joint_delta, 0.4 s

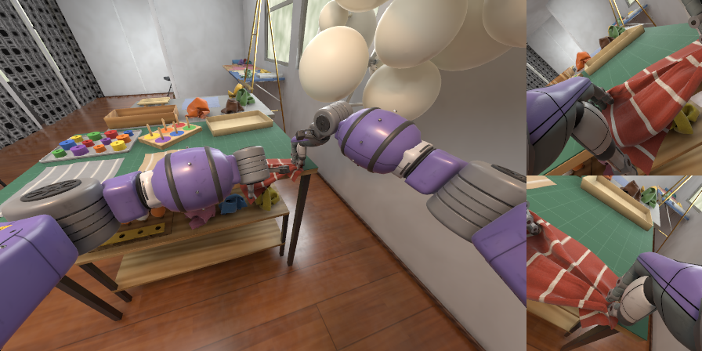R joints 116 26 -71 62 -115 61 -161, 733 -116 21, -1 4 -100, 96 29 0, 0, tips 12 41 122, 22 49 125, 5 53 125, -13 47 121. L joints 112 22 -83 91 23 -87 86, 673 55 -2, 26 8 -96, -92 -28 -27, 96, tips 15 12 123, 21 -106 124, 4 -106 125, -13 -107 122. Torso joints 246. Base. Head 0 37. Camera 219 0 362, 80 0 -60, 0 -100 0

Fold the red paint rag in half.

R500499500498500500499500t507531484i496477488m500490495r500500500 L501490506457505528481500t500501499i500500501m501498501r500500500 E500500
